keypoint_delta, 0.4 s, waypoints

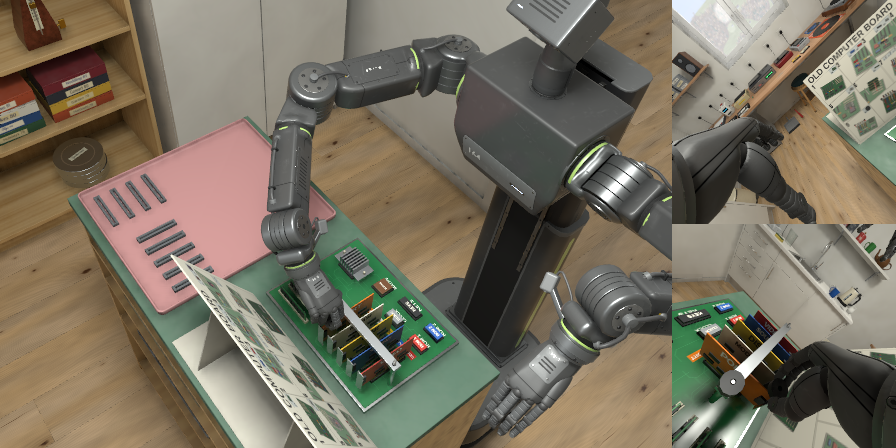R 28 1084 654, -1 100 1, 68 2 -74, 20, tips 12 23 104, 20 55 106, 5 55 105, -8 34 51, -18 34 46. L 288 862 395, 0 100 0, 79 0 61, 81, tips 13 10 103, 18 -89 104, 3 -90 105, -11 -90 102, -24 -88 86. Base. Camera 1202, 3 78 63, 100 -4 0

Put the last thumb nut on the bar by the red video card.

R609482427505500483493500513t501505499i500495499m500498499r500500500l501500501 L500500501 B500501500
